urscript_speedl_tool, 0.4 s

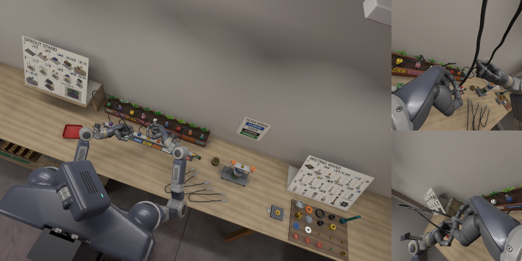R -108 1117 654, -99 11 9, 10 11 99, 1, tips 18 35 106, 18 57 108, 7 45 62, -10 43 56, -22 42 51. L -183 1184 644, 89 30 -36, -36 -4 -93, 1, tips 18 -34 106, 19 -57 108, 6 -45 63, -10 -42 56, -22 -42 51. Base. Camera 1471, 13 85 51, 99 -15 0

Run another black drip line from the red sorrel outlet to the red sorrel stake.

speedl(in_tool([-0.192, -0.004, 0.034, -0.34, 0.34, -0.21]), a=5) # right
rq_move(255) # right
set_thumb([0.000, -0.002, 0.000]) # right
set_index([0.000, 0.000, 0.000]) # right
set_middle([0.000, 0.000, 0.000]) # right
set_ring([0.000, 0.000, 0.000]) # right
set_little([0.000, 0.000, 0.000]) # right
speedl(in_tool([0.159, 0.033, -0.062, 0.12, -0.14, -0.16]), a=5) # left
rq_move(255) # left
set_thumb([0.000, 0.000, 0.000]) # left
set_index([0.000, 0.000, 0.000]) # left
set_middle([0.000, 0.000, 0.000]) # left
set_ring([0.000, 0.000, 0.000]) # left
set_little([0.000, 0.000, 0.000]) # left
set_base([0.000, 0.000, 0.000])
